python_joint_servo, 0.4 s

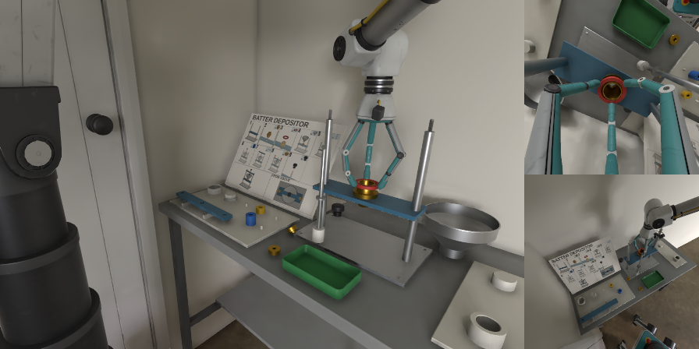R joints 89 73 -113 108 81 -68 -28, 484 -451 162, 0 -1 -100, 42 91 -1, 51, tips 0 -31 199, 28 16 199, -28 16 199. Torso joints 468. Base. Camera -224 -468 402, 88 36 -32, 38 -93 0
arm.servo_j([1.557, 1.275, -1.967, 1.891, 1.418, -1.189, -0.487])
arm.gripper.move(0.051)
arm.move_thumb(0.000, -0.031, 0.199)
arm.move_index(0.028, 0.016, 0.199)
arm.move_middle(-0.028, 0.016, 0.199)
torso.move(0.468)
base.move(0.000, 0.000, 0.000)

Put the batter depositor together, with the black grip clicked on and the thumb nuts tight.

arm.servo_j([1.535, 1.265, -1.972, 1.876, 1.407, -1.163, -0.485])
arm.gripper.move(0.037)
arm.move_thumb(0.000, -0.021, 0.196)
arm.move_index(0.014, 0.009, 0.196)
arm.move_middle(-0.014, 0.008, 0.196)
